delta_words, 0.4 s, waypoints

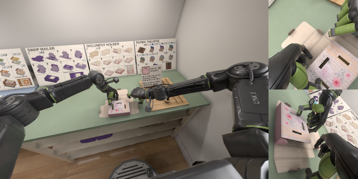R 1 489 395, -17 95 26, -88 -27 40, 40, tips 15 9 115, 15 85 116, 6 44 74, -10 40 66, -21 39 59. L -133 494 375, 15 86 -48, -23 -44 -87, 39, tips 16 -9 116, 15 -83 116, 6 -44 74, -10 -40 66, -21 -39 60. Base. Head -12 44. Camera 1315, 0 70 72, 100 0 0

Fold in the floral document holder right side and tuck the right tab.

R right 6 down 11 away 6 cw 3 open 1t500500500i500500500m500500500r500500500l500500500 L down 4 near 2 tipaway 0 open 3t499500500i499492501m500500500r500501500l499500500 B500500500
